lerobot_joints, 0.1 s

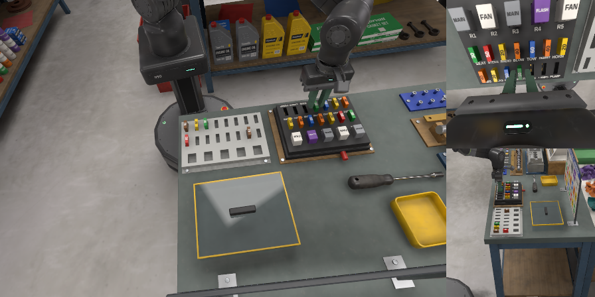R joints -46 52 66 0 62 53, 529 388 62, 0 0 -100, -12 -99 0, 19. Torso joints 471. Base. Camera 926 82 588, -52 3 -86, 21 97 -9
{"j1.pos": -45.7, "j2.pos": 52.2, "j3.pos": 65.9, "j4.pos": 0.0, "j5.pos": 61.9, "j6.pos": 52.6, "grip.pos": 17, "t1.pos": 471.3, "forward.pos": 0.0, "left.pos": 0.0, "turn_left.pos": 0.0}

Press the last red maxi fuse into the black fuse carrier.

{"j1.pos": -44.1, "j2.pos": 49.3, "j3.pos": 68.4, "j4.pos": 0.1, "j5.pos": 62.2, "j6.pos": 51.0, "grip.pos": 17, "t1.pos": 471.3, "forward.pos": 0.0, "left.pos": 0.1, "turn_left.pos": 0.0}
